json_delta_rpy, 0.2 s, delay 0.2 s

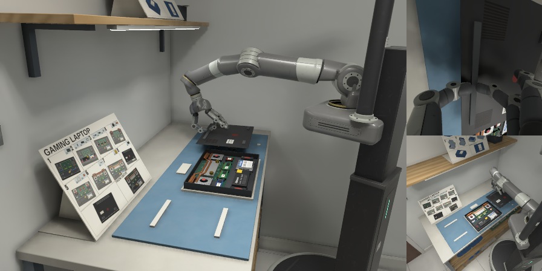R 696 97 71, -32 -19 -93, -80 -47 37, 6, tips 0 -16 159, 30 95 177, 0 13 163, -30 104 173. Base. Camera -390 1315 593, 64 -70 -32, -73 -68 2

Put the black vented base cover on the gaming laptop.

{"arm": {"position": {"x": -8.1, "y": 8.0, "z": 3.2}, "grip": 0.00}}
